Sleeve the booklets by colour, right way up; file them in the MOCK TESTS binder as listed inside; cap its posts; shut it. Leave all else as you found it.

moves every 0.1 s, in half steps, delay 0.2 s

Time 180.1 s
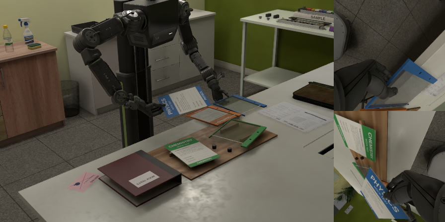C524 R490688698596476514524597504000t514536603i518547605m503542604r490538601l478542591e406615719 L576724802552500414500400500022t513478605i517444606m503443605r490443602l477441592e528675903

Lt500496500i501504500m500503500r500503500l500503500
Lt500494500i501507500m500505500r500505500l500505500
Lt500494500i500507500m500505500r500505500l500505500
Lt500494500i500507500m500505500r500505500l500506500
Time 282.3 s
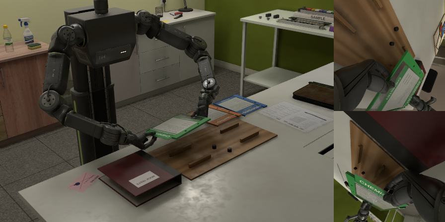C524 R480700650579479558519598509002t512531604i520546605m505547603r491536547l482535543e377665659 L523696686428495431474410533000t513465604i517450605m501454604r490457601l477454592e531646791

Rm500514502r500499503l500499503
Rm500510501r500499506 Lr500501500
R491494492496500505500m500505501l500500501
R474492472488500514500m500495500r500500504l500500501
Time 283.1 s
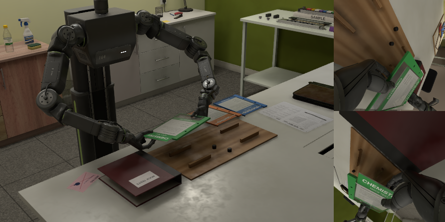C524 R477699646580488559512599503025t512521605i520557605m505561605r492534555l481533548e374661656 L523696685428495431473410534000t512465604i517450605m501454604r489456601l477454592e531647791

R451456444486500519500l500500501 L499488502485502529500
R469472468m501498500l500500501 L497486500481502534500
R486486488 L497484500480500535500
Rm500499500l500500501 L499484502478498537500
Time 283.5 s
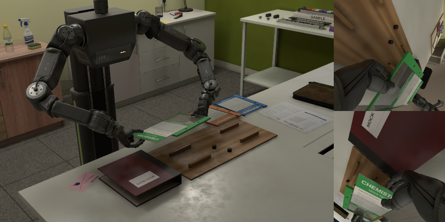C524 R466692634580509559495599491024t512521605i520557605m505558606r492534555l482533549e367650649 L523694685429483432485409539000t512465604i517450604m501454604r489456601l477454592e528651791

L500484503477496536500i499524488r500502499
L499484504475492532500
Rt501501500 L499484504475488529500
L499482504476484527500
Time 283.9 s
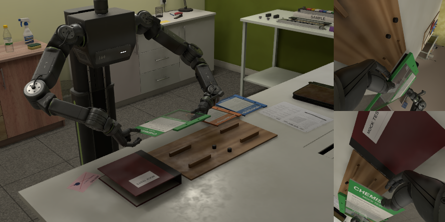C524 R465691633580510559494599490024t512520605i520557605m505557606r492534555l482533550e367650649 L523691685434463434501412548001t512466604i517451604m500453604r489456601l477454592e525656790

Rt500504499 L499482504476478524500
Rt500505499 L499482507476472522500m504517491r501502499e469530521
Rt500507499 L501482508476468519500e463532524
Rt500508499 L502480510476466519500i499524487m503518491r501505498e455536524
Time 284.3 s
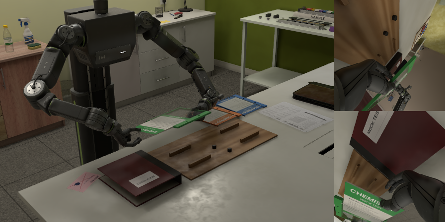C524 R465690633580510559495599490027t513517605i520557605m505557606r492534555l482533550e367650649 L523688686446447434508419559004t513467604i518450605m500450605r488454602l477454592e520661792

Rt500509498 L501480508474466520500t501459472i499521489m499515494r501509496l502501499e443544520
Rt500509498 L501480508474466520500e437548514
Rt500510498 L499484507477472517500t504458472i500519491l502504498e445542508
Le462528501
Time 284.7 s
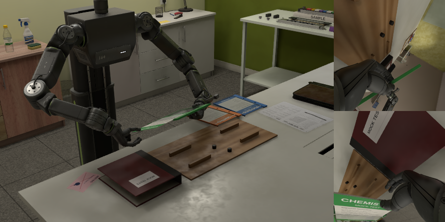C524 R465690633580510559495599490026t512518605i520557605m505557606r492534555l482533550e367650649 L525685687464436432501427568005t510468604i517453604m505448606r488447603l476452592e514666797

Rt501508499 L497480497496490510500
L498456487512490510500t507458472i500516491m498513494r502512496l499506498
Rt500498501 L495440485525486508500t507463475i500518491
Rt500495501 L493434486532482506500i499521489m499512494l498503500
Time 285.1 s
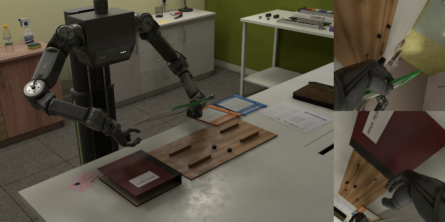C524 R465691633580510559495599490019t512526604i520557605m505557606r492534555l482533550e367650649 L525683688477430433495432573000t508465603i516453604m506451605r488449602l478450592e507670800

Rt500495501 L487440497533478505500i499520489m499513493l498502500
L481454510531474503500
Rt500498500 L472472526527470502500t507462474i498519490l499504499
L466490539524468503500m500514492l498504499
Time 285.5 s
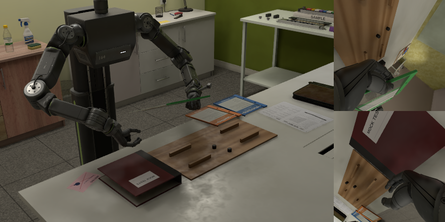C524 R465691633580510559495599490021t512523604i520557605m505557606r492534555l482533550e367650649 L525673685487443419490420559001t509465603i518452604m505451606r488450602l477452592e513663806

L458506554521466500500
L454520566518462500500t508461473m501515492
L450534576515460498500i497519490m502516491l498502500
L446542583513460498500
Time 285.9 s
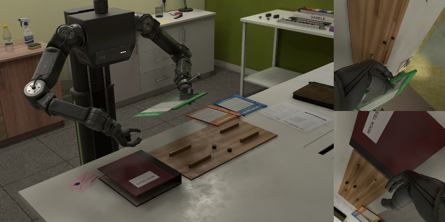C524 R465691633580510559495599490023t512521604i520557605m505557606r492534555l482533550e367650649 L520671690503457410481411541001t509466604i519452604m502451605r488451602l476453592e511662813

L445550587511460496500
L444556592511458496500t509461473m497511495
L441562595511458496500e303512544
L440566596510458495500e287494532
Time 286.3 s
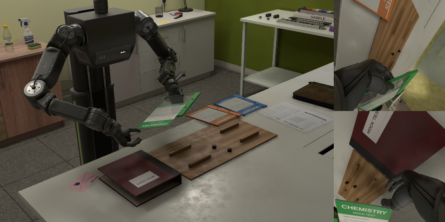C524 R465691633580510559495599490023t512521604i520557605m505557606r492534555l482533550e367650649 L511678704525466409471408526001t509466604i519453604m508451605r488451602l476453592e490668823

L441568592510462495500t509461472m499514493r502507497l498502499e283476515
L442572588510464495500e314464503
L450578573508470497500t510461472m501515492e385468498
L464582554504478498500m503516491e456486499
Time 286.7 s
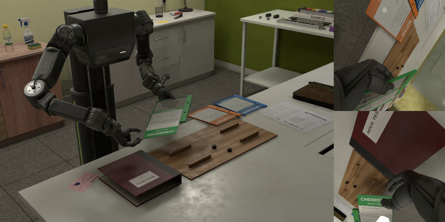C524 R465691633580510559495599490023t512521604i520557605m505557606r492534555l482533550e367650649 L502689721546472416464408512001t509466604i519452604m503451605r488451602l476453592e456668830

L478584531500488500500e498506493
L491586516500494500500e516520485
L496570507m498513494l498502500
L499542504
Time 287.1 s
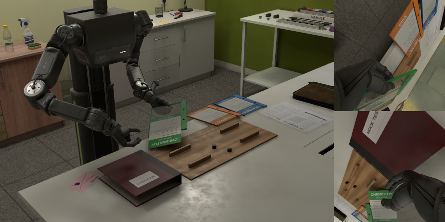C524 R465691633580510559495599490023t512521604i520557605m505557606r492534555l482533550e368650649 L496706732558474422461408502001t511466604i519452604m507451605r489451601l476453592e443666829

Ll500502500
Lt508462473i497522489m499514493l501501500
hold
hold
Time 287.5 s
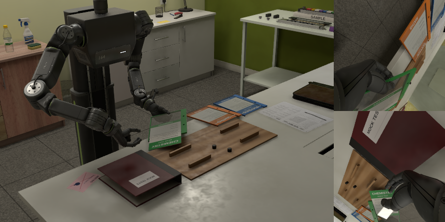C524 R465691633580510559495599490023t512521604i520557605m505557606r492534555l482533550e368650649 L495713732558474423461408501001t512465603i519451605m505451605r489452601l475454592e445668828

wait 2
R502498501 L502500501t508462473l501501499
hold
L502500501501500498500
Lm498514492l502503499
R500498503
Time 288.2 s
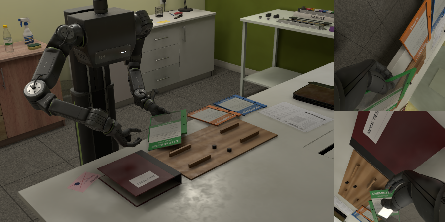C524 R465691633580510559495599490023t512521604i520557605m505557606r492534555l482533550e368650649 L496713732558474423461408501001t512465604i519451605m506451605r489452601l476454592e445668827

L499498502
hold
hold
Lm501515492l500501500
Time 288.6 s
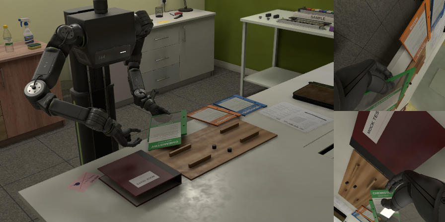C524 R466691633580510559495599490023t512521604i520557605m505557606r492534555l482533550e368650649 L496713732558475423461408500001t512465604i519451605m503451605r490453601l477456591e444668827

L499502502496494502500e502504494
L497506500492480503500e499512480
L496510499489468506500e495520469
L496512499488462508500t508462473i498522489l501500500e492526461
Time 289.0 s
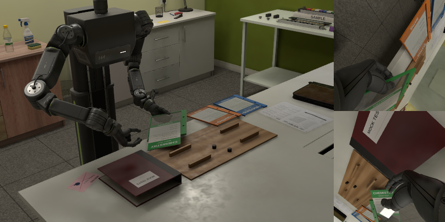C524 R466691633580510559495599490023t512521604i520557605m505557606r492534555l482533550e368650649 L496713732560474424461408500001t512465604i519451605m505451605r490453601l477456591e444668827

L496514499486460509500e493528457
L497514497486458509500e495528454
L497512497486458509500e497526452
L497512497486460509500e498526451
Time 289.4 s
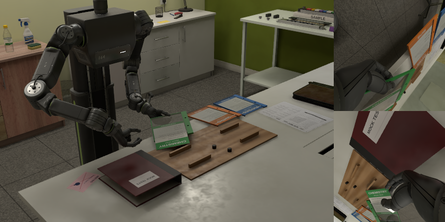C524 R466691633580510559495599490023t512521604i520557605m505557606r492534555l482533550e368650649 L495716732577473442466406498001t513465604i517451605m505451605r490453601l477455592e443672821

L498512499486460509500m499515492l500501499e491522447
L498512499486458509500e479520442
L500514497486458509500
L498516499488462508500
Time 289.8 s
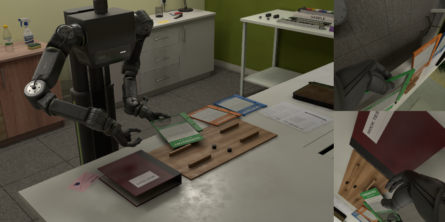C524 R466691633580510559495599490023t512521604i520557605m505557606r492534555l482533550e368650649 L495718733590474465472404497001t512465604i517451605m504451605r490453601l477456591e442676813

L498520499489470506500e494514452
L500524500
L502522501496492502500t509462473m502515491l499501500
Ll501500500
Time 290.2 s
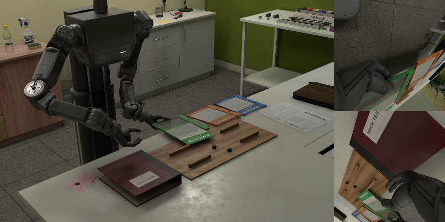C524 R465691633580510559495599490023t512521604i520557605m505557606r492534555l482533550e368650649 L495722733596477486476403498001t512465604i517451605m503452605r490453601l477456591e438679803

hold
hold
hold
Lt504478489i500512495m503508496r500502499
Lt499500500i500501500m500501500r500501500
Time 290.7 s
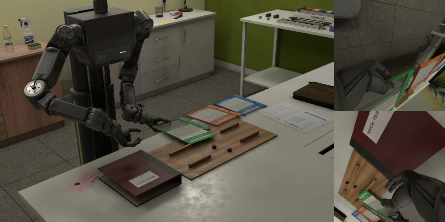C524 R465691633580510559495599490023t512521604i520557605m505557606r492534555l482533550e368650649 L495724733597477489477403498001t512465604i517451605m500452604r489454600l478456591e439680800

Lt500501500i500499500m500499500r500499500l500499500
Lt500501500i500498500m499498500r500498500l499498500
Lt501500500i500498500m499498500r500497500l499497500
Lt501501500i500497500m499497500r500497500l500497500
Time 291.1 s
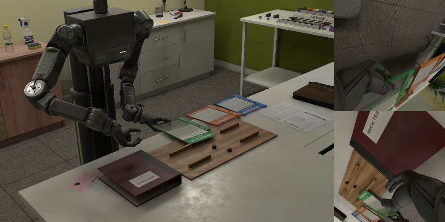C524 R465691633580510559495599490023t512521604i520557605m505557606r492534555l482533550e368650649 L495724733597477489477403499005t512468604i517449605m500451604r489453601l478455591e439680801

Lt501510500i500492500m500492500r500492501l499491501
Lm502493500
Lm502495501l500491501
Li501499500m501499501r501498501
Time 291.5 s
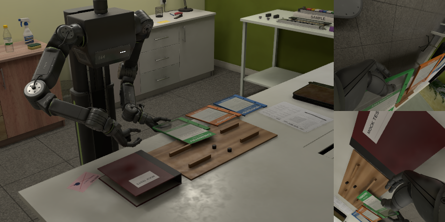C524 R465691633580510559495599490023t512521604i520557605m505557606r492534555l482533550e368650649 L495724733597477489477403499016t513473604i517443605m500445604r489447601l477448591e439680801

Li501502500m502501500
Li501503500m502501500r500499500
hold
hold
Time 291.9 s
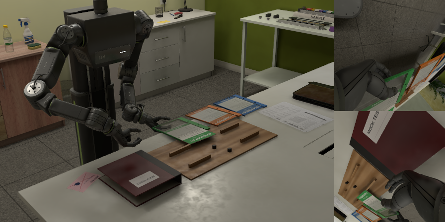C524 R465691633580510559495599490023t512521604i520557605m505557606r492534555l482533550e368650649 L495724733597477489477403499023t513478604i518442605m502443605r490443602l477442592e440680801

R534504522484496500500 Lt500496500i500504500m500505500r500504500l500505500
R565510541470490498500
R590512555460486497500 Lt500496500i500504500m500505500r500504500l500506500
R596512560457486497500 Lt500496500i500499500m500505500r500504500l500506500
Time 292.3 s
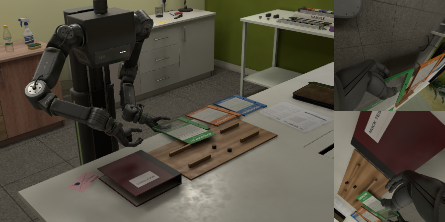C524 R468691635579513560495599486023t512521604i520557605m505557606r492534555l482533550e368650649 L495724733597477489477403499018t513476604i518445605m503446605r489445602l477444592e440680801

R596512560456486499500 Lm500505500r500504500l500506500
R596512560456486499500 L499500502t500497500m500503500r500504500l500506500
R596512560457486497500 L499500502500498500500t500496500m500499500r500505500l500505500
R596512560457486497500 L502500501500496500500r500505500e510504495
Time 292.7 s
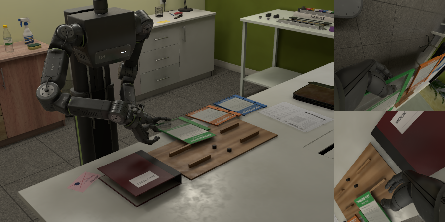C524 R485695645573528562499592461023t512521604i520557605m505557606r492534555l482533550e379652649 L495724733597477489477403499011t513472604i518445605m503451605r489450602l477452592e440680801

R596512560457486497500 L503500503500494500500t500496500r500505500e511506494
R596512560457486497500 L503500503500494500500t500496500r501500500e509504492
R595512561457486497500 L503500503500494500500t501492497i499504499m500503499r500499500l500495500e507504492
R595514561457486497500 L502498504500492500500t503476488i499514496m501508497e509504492
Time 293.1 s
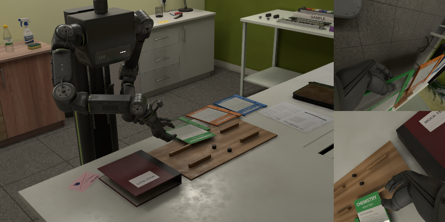C524 R502698655568542560505579439023t512521604i520557605m505557606r492534555l482533550e394654650 L496724733597477491477403498009t513469605i518444605m503450605r489455602l476456592e440680800

R594514560457488497500 L502498504500492500500t506464475i499521491m501512494r500503498
R595514561457488497500 Lt506464473i499520491m501514493r501506497
R595514561456486499500 L502500501500496500500t505464474m500515493r502509496l500501500
R595514561456486499500 Lr501508497
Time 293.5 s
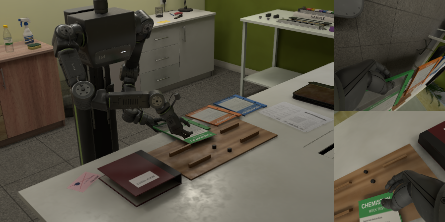C524 R519701665564556553512560421023t512521604i520557605m505557606r492534555l482533550e411655656 L496724733597478495477403497001t514464603i518449604m504450605r489452602l476451592e442681799

R592516562456486499500e604472569 Lr501507497
R586514559460488497500e603458568 L499498502498500499500t504463472
R558508540472492499500e573464550
R530502518
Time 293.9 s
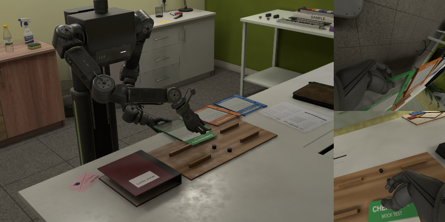C524 R536704676560568542521538410023t512521604i520557605m505557606r492534555l482533550e429653667 L496724733597478496478403496001t515465603i523451604m501452605r490453602l476452592e442681798

R506500502
Lt504463473i494519491
hold
hold
